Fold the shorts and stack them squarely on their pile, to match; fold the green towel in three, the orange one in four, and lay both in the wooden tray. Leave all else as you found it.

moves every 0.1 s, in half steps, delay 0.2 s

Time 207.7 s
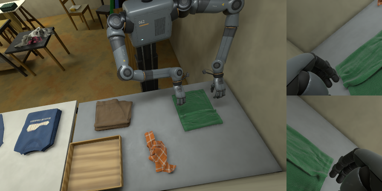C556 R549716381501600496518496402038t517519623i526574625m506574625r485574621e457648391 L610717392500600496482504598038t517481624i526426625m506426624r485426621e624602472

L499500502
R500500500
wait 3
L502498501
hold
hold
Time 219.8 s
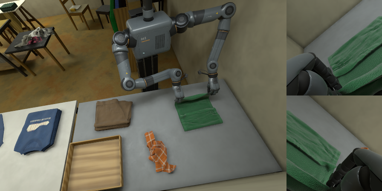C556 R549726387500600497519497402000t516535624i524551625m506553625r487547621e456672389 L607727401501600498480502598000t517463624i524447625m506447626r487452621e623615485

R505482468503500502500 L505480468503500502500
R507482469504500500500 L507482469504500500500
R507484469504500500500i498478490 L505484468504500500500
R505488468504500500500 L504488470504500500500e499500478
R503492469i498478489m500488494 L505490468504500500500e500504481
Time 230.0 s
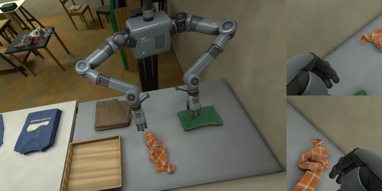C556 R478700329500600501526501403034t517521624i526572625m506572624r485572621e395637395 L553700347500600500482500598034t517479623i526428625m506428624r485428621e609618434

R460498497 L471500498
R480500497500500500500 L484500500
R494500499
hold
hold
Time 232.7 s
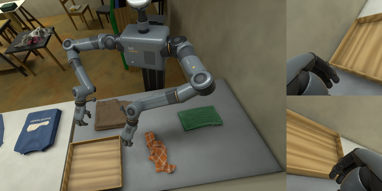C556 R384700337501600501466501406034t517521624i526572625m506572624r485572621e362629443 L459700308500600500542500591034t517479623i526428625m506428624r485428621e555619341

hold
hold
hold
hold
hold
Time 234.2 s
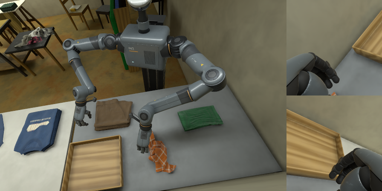C556 R384700337500600501467501406034t517521624i526572625m506572624r485572621e362629443 L482701298499600500516500599034t517479623i526428625m506428624r485428621e569619346

L569510467498470499500
L565512470499470497500
L563512470501470498500
L559516473500470500500
L554516472500470500500e500502500
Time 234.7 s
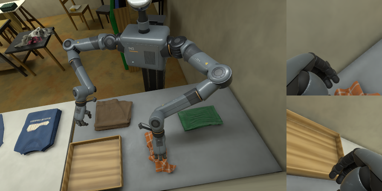C556 R384700337500600501467501406034t517521624i526572625m506572624r485572621e362629443 L502704288500600500487500599034t517479623i526428625m506428624r485428621e576619349

L549518474500470500500
L543518475498470499500
L542522477498468499500
L537522478500470500500
L533522480500470500500
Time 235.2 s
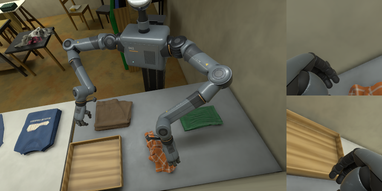C556 R384700337500600501467501406034t517521624i526572625m506572624r485572621e362629443 L516709281500600500459500591034t517479623i526428625m506428624r485428621e576621349

L528522482500470500500
L523524481500470500500
L518526483500470500500
L513528487498470499500
L508530486498472499500e464522485
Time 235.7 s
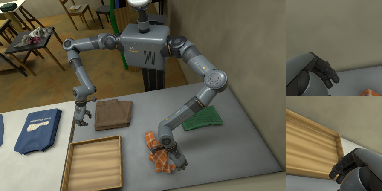C556 R384700337500600501467501406034t517521624i526572625m506572624r485572621e362629443 L525715275500600500434499575034t517479623i526428625m506428624r485428621e572626347

L506536487500476500500e463522487
L503546488500482500500
L502558492500486500500
L501560494500488500500
L501552494498490499500
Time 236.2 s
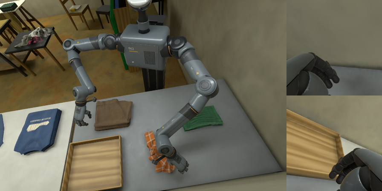C556 R384700337500600501467501406034t517521624i526572625m506572624r485572621e362629443 L527725271500600500418500558034t517479623i526428625m506428624r485428621e563633344

L500540496498492499500
L500528500500494500500
L500512500
hold
L502500501
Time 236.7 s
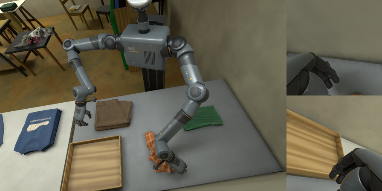C556 R384700337500600501467501406034t517521624i526572625m506572624r485572621e362629443 L527737270500600500414500550034t517479623i526428625m506428624r485428621e556643344

hold
hold
hold
L500502500
L500506500
L500510500
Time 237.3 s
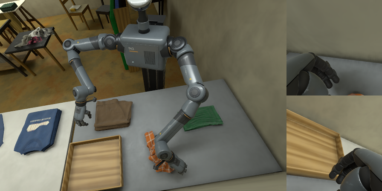C556 R384700337500600501467501406034t517521624i526572625m506572624r485572621e362629443 L527738270500600500413500550034t517479623i526428625m506428624r485428621e556643344

L498512499
L498516499
L500520500
L503518499
L500514500
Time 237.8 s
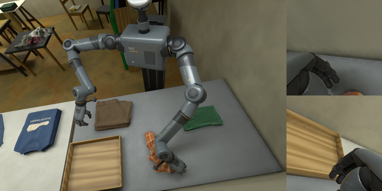C556 R384700337500600501467501406034t517521624i526572625m506572624r485572621e362629443 L527742270500600500413500550034t517479623i526428625m506428624r485428621e554646344

L500510500
L500508500
L500504500
hold
hold
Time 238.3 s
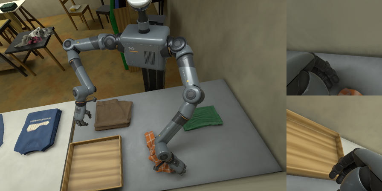C556 R384700337500600501467501406034t517521624i526572625m506572624r485572621e362629443 L527745270500600500413500550034t517479623i526428625m506428624r485428621e552648345

hold
L500500500
L500502500
L500506500
L500506500
L500506500
L502506501
L502506501
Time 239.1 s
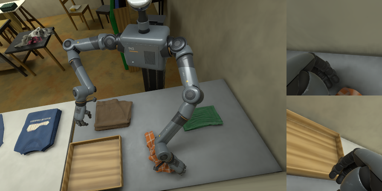C556 R384700337500600501467501406034t517521624i526572625m506572624r485572621e362629443 L527746269500600500413500550034t517479623i526428625m506428624r485428621e552649345

L502504501
L500504500
L500506500
L499506502
L499506502
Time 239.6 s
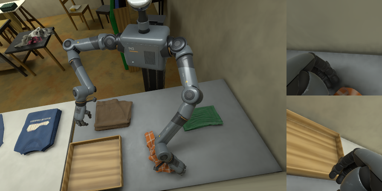C556 R384700337500600501467501406034t517521624i526572625m506572624r485572621e362629443 L527747269500600500413500550034t517479623i526428625m506428624r485428621e551650345

hold
L502506501t500500501
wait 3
L499508502t500494500i500505500m500505500r500505500
L498508503502500501500
L498506503t500494500i500505500m500505500r500505500
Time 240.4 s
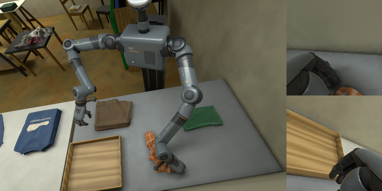C556 R384700337500600501467501406034t517521624i526572625m506572624r485572621e362629443 L527748269499600500413499550033t517478624i526428625m506428624r485428621e551651345

L499506502502500501500t500495500i500505500m500505500r500505500
L498506503t500495500i500505500m500505500r500505500
L498506503t500494500i500505500m500505500r500505500
L495506504t500494500i500505500m500505500r500505500
L495506504502500501500t500494500i500505500m500505500r500505500
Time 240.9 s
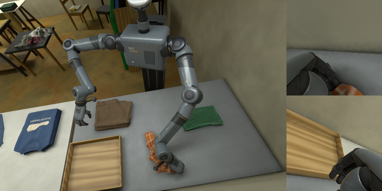C556 R384700337500600501467501406034t517521624i526572625m506572624r485572621e362629443 L526748270498600501413498550019t516471624i525436625m506436625r486436621e551650345

L495506504t500494500i500505500m500505500r500506500
L496506502t500494500i499505500m500505500r500506500
L496506502502500501500t500493499i499506500m500505500r501506500
L498506503501500503500t501493499i499506500m500505500r501506500
L498506503t501493499i499507499m500506499r501506500
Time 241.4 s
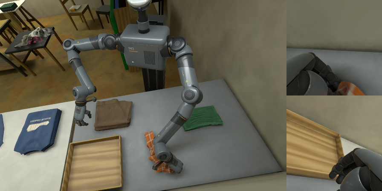C556 R384700337500600501467501406034t517521624i526572625m506572624r485572621e362629443 L525747271497600502413497550004t516463624i524443625m506444625r487445621e551650345

L498506503502500501500t500493499i499507498m500506499
Lt501491497i499507498m500503498
Lt503477491i499515494m500508496
Lt505465483i498522490m500512494
Lt506461479i498524488m500513493
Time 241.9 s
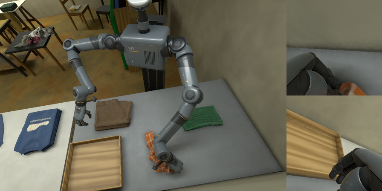C556 R385700337500600501467501406034t517521624i526572625m506572624r485572621e362629443 L525747271496600502413496549000t516461625i524447626m506447626r487452621e551650345

Lt506462480i498523489
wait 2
L502498501
L501488503499502497500
L501474503498504496500
L502464504498504496500m500511494
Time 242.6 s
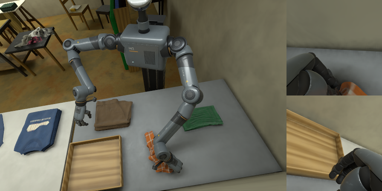C556 R384700337500600501467501406034t517521624i526572625m506572624r485572621e362629443 L524747271496600502413495550000t516458624i524448625m506448625r487452621e552650345

L504456505498506496500
L505450508499512495500
L510448511499516495500e541456502
L516450512498520496500e550454507
L520450517496522495500e551456508
